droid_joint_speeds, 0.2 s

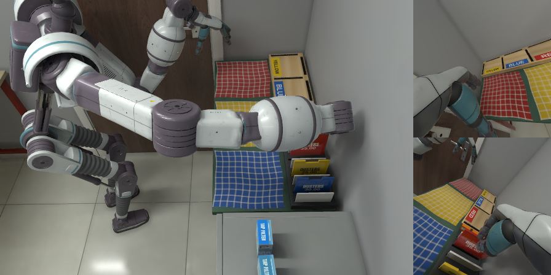R joints -40 116 49 62 147 -68 -84, 754 -609 168, 0 0 -100, 43 90 0, 0, tips 21 46 153, 30 65 155, 6 67 154. L joints 55 -23 -16 122 -28 -115 1, 655 -28 202, 0 0 -100, -100 0 0, 119, tips 21 14 152, 30 -130 154, 6 -130 154. Torso joints 423. Base. Camera 192 -1179 1125, 20 59 -78, 91 -41 -8

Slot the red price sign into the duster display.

[0.24, -0.08, -0.01, 0.14, -0.12, -0.04, 0.19, 1.00, 0.000, 0.000, 0.000, 0.000, 0.000, 0.000, 0.000, 0.000, 0.000, 0.00, 0.00, 0.00, 0.00, 0.00, 0.00, 0.00, 0.00, 0.000, 0.000, 0.000, 0.000, 0.000, 0.000, 0.000, 0.000, 0.000, 0.000, 0.000, 0.000, 0.00]
